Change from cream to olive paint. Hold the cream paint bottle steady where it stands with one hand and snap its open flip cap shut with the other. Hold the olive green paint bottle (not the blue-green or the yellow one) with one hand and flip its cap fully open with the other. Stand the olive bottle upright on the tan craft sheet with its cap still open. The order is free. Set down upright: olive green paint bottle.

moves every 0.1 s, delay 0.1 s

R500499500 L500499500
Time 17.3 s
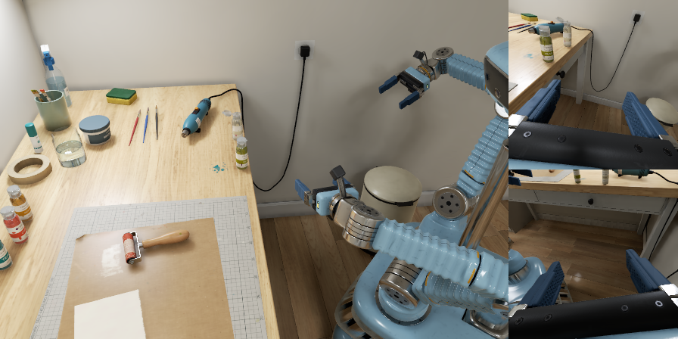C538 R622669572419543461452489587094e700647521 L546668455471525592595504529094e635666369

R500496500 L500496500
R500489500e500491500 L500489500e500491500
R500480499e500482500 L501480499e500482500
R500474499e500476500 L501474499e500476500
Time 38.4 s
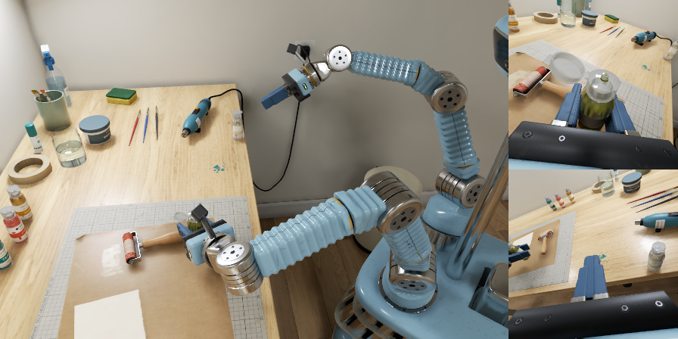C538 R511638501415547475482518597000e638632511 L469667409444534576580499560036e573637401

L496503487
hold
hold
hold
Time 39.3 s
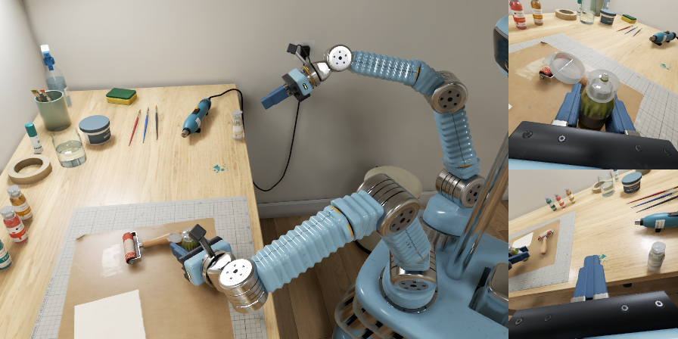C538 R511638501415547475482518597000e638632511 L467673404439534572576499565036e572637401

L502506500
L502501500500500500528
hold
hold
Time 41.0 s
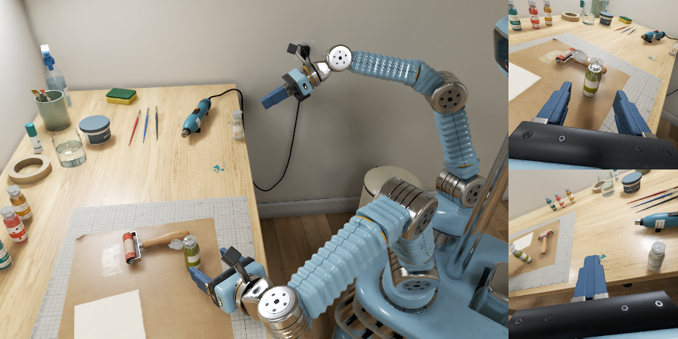C538 R511638501415547475482518597000e638632511 L485663384439534572576500565064e579636396

hold
hold
hold
hold
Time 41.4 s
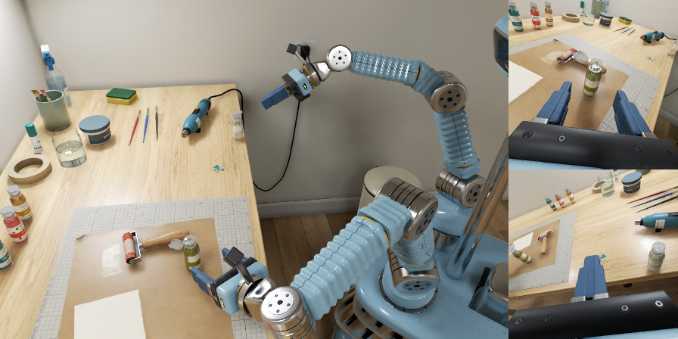C538 R511638501415547475482518597000e638632511 L485663384439534572576500565064e579636396

hold
hold
hold
hold
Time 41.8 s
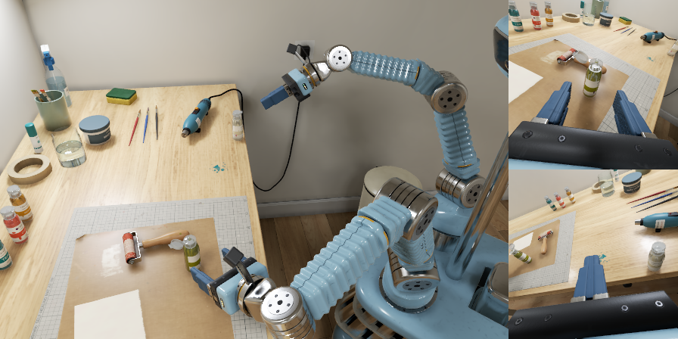C538 R511638501415547475482518597000e638632511 L485663384439534572576500565064e579636396

done
